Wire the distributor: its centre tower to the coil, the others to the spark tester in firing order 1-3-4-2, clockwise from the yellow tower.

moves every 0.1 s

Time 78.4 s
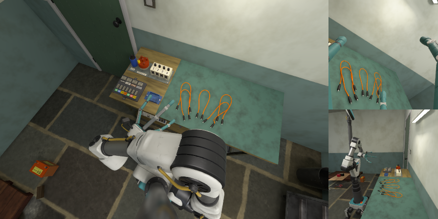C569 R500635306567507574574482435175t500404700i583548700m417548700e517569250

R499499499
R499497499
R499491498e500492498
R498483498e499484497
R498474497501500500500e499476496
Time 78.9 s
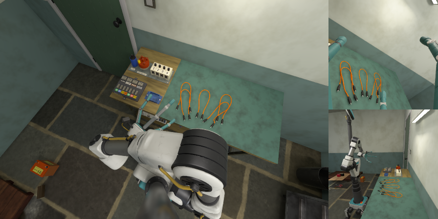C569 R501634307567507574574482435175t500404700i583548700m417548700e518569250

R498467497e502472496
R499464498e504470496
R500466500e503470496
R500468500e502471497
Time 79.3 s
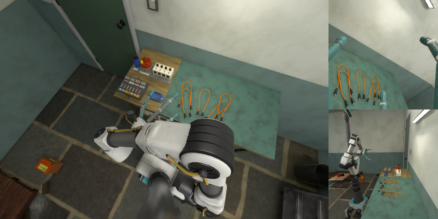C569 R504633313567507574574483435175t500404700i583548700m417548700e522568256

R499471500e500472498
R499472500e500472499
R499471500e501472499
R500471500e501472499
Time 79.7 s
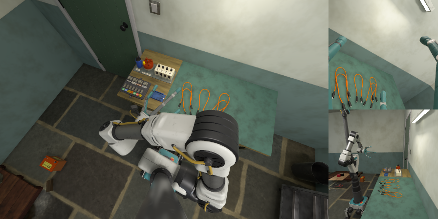C569 R507633319567507574574483435175t500404700i583548700m417548700e525569261

R500471500e502472500
R500473500e501473502
R499478500e499475505
R499485500499500500500e498483505
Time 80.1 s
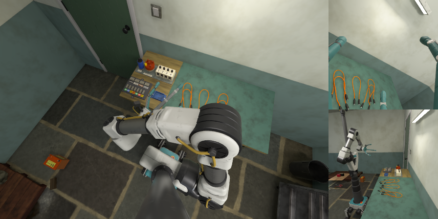C569 R510633324567507574574483435175t500404700i583548700m417548700e528569265

hold
hold
hold
hold
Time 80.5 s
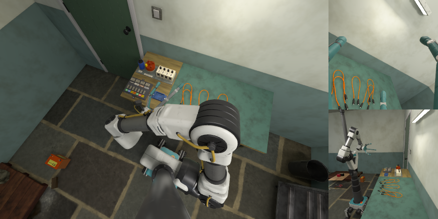C569 R510635325567508574574482435175t500404700i583548700m417548700e528570267

hold
B501504501
B504513503
B509526507
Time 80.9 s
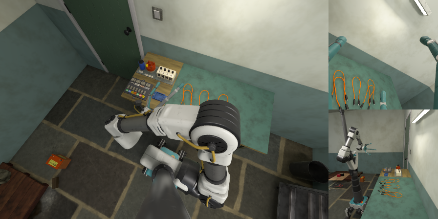C569 R509634325567508574574483435175t500404700i583548700m417548700e526570268

B513539510
R491501505 B517551513
R491501504500500499500 B519558515
B521562516
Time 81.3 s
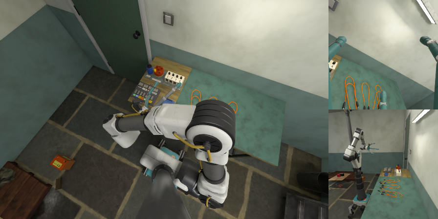C569 R507635326567507574574482435175t500404700i583548700m417548700e526571266

R498499500 B521563516
B520561516
B518555515
B516547513
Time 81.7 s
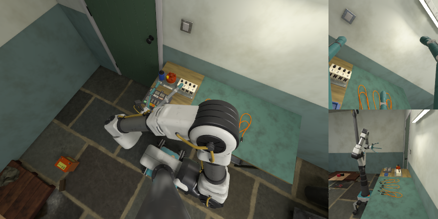C569 R511635324567507574574482435175t500404700i583548700m417548700e531570264

B513537510
B509525507
B504512503
hold
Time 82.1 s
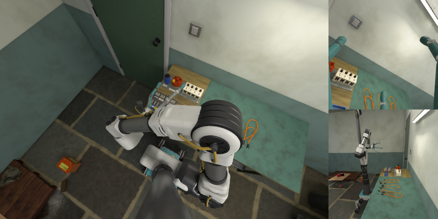C569 R513635323567507574574482435175t500404700i583548700m417548700e533569264

hold
hold
hold
hold
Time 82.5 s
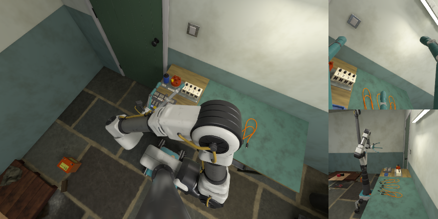C569 R511635324567507574574482435175t500404700i583548700m417548700e528570267

hold
hold
hold
hold
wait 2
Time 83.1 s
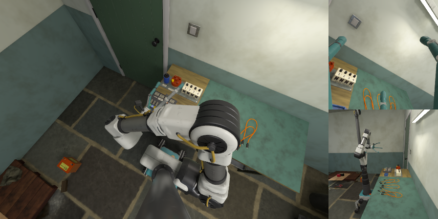C569 R510635325567507574574482435175t500404700i583548700m417548700e528570267

R499500499
R500501499498501501500
R501502498497501503500e504498499
R502504498495502504500
R503505497494503506500e509496496
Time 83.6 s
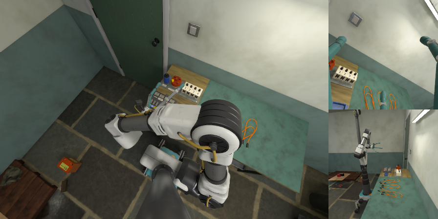C569 R511636324568511573573482435175t500404700i583548700m417548700e529570267

R504507496492503507500e511495495
R504509495490504509500e514494493
R503510494488504511500e517494494
R501511493486505514500e520494494
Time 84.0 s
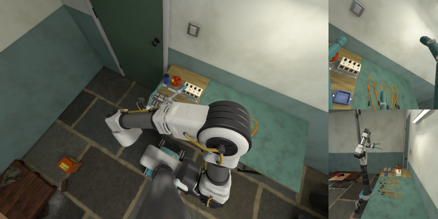C569 R512640323569524569573482434175t500404700i583548700m417548700e533568265

R498512492485505517500e522493493
R495513490484504519500e524492492
R491512488484504522500e527492491
R486510486483504525500e529493490
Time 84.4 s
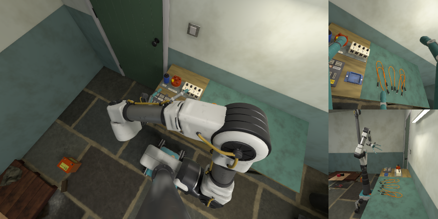C569 R511646320565548559572485433175t500404700i583548700m417548700e540566263

R479507485483504528500e532493489
R472502484483503531500e534494487
R465497484484503535500e536495487
R459491485484502538500e539496487
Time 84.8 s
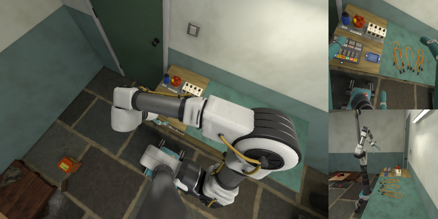C569 R503649314547576545573496432175t500404700i583548700m417548700e550564259

R455486486484503541500e540498489
R453484487483503542500e542501492
R453483490482505544500e542505497
R454485494481508545500e543509503
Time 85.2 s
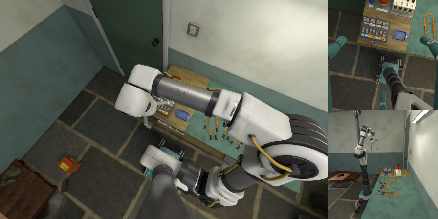C569 R486647309508596528568515428175t500404700i583548700m417548700e562563256

R457486500479512546500e544514509
R461487508477516546500e544518514
R466484519476521547500e545521516
R473480534476526547500e546524517
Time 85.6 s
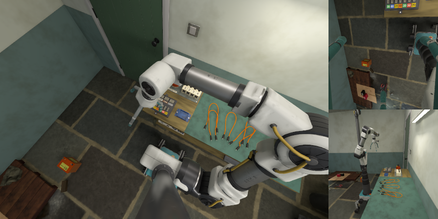C569 R470642309463592508545525414175t500404700i583548700m417548700e575568259

R484477551477532546500e546527516
R498477566476537544500e546529515
R512478575474542541500e544529511
R523480576469545538500e541527507
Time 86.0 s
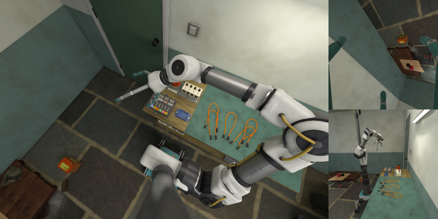C569 R464634323429570506506515401175t500404700i583548700m417548700e588576264

R529480568462546535500e536523502
R531478556455544535500e532519497
R531476544449541535500e528515492
R531475537445538536500e525512490
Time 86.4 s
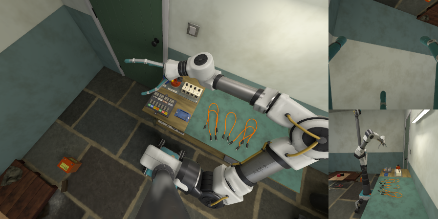C569 R473625348412541524458458419175t500404700i583548700m417548700e598582263

R534478535443536537500e523511488
R538483534441534538500e522510488
R543491534440533539500e522511487
R546499532440531540500e521511487
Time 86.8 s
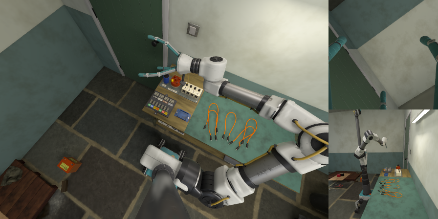C569 R483618358410525536463411472175t500404700i583548700m417548700e604585260

R549509530439530541500e521511486
R551518526439529541500e520511486
R551527522438528542500e520511486
R550534516438527542500e519511485
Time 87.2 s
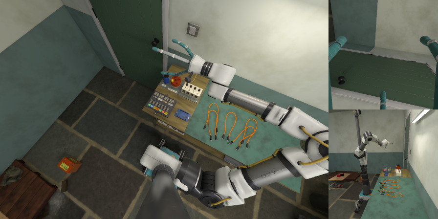C569 R502621370417515554516414549175t500404700i583548700m417548700e610588256

R548540510438527543500
R545546503439526543500
R541552496440525543500
R538563490439525540500
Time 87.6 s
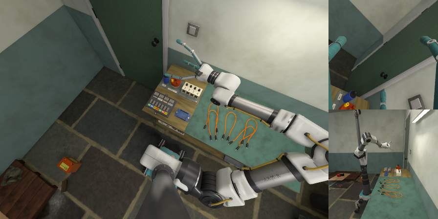C569 R518635373426518565562479576175t500404700i583548700m417548700e615591251

R535578485441522530500
R531585484449514513500
R528585483462503496500e523535507
R528578484473493484500e521536511
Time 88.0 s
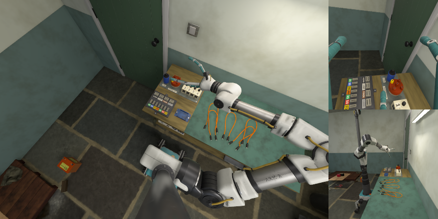C569 R529662369433540562574535557175t500404700i583548700m417548700e621598251

R529571482480487478500e516533513
R531565479483484477500e514532512
R534561476484484478500e513532511
R537556474484484480500e513533510
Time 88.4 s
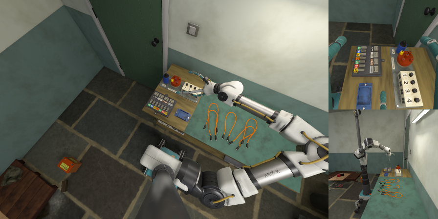C569 R540686361437566542573531562175t500404700i583548700m417548700e625608255

R539552471483483481500e512531509
R540547468483483483500e510530509
R541543466483483484500e509528507
R541538465483484486500e508527506
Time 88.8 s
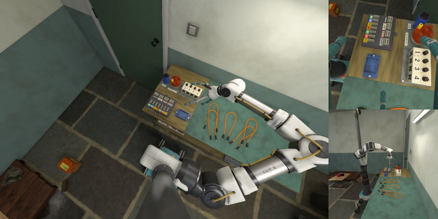C569 R553704350446582517566529569175t500404700i583548700m417548700e629618257

R540533464484484488500e508526504
R539529464484485490500e507525504
R538525464484485491500e506524504
R537522465484486492500e505523504
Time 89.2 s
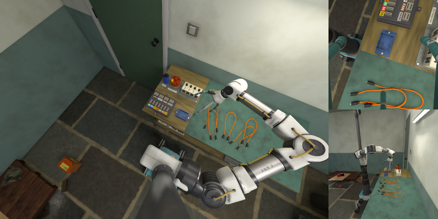C569 R567714337455589494558534574175t500404700i583548700m417548700e631626259

R535518466485487493500e505523503
R533514468486488494500e504520503
R530511469486488495500e504520501
R527509471487489496500e503518502
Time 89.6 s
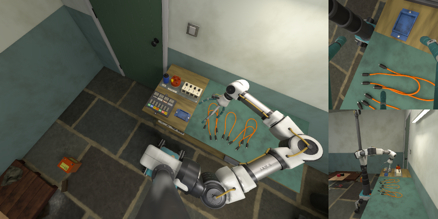C569 R579720325463589474550543576175t500404700i583548700m417548700e632632259

R525507473488490497500e503517501
R523505476489491498500e502513501
R520504478490493498500e502513501
R517502481491494498500e501510502
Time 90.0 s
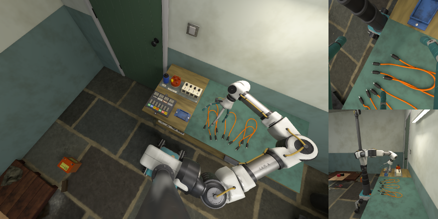C569 R587722316468586460543551574175t500404700i583548700m417548700e633636260

R514502484492494498500e501511502
R512500487494495499500
R509500490495496499500
R506500492
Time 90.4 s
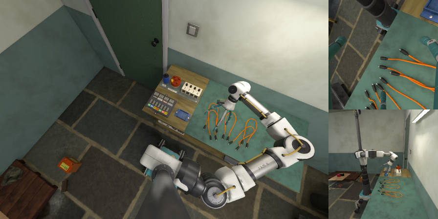C569 R592723311472583451540556573175t500404700i583548700m417548700e633639260

hold
R501499497499499500500
hold
hold
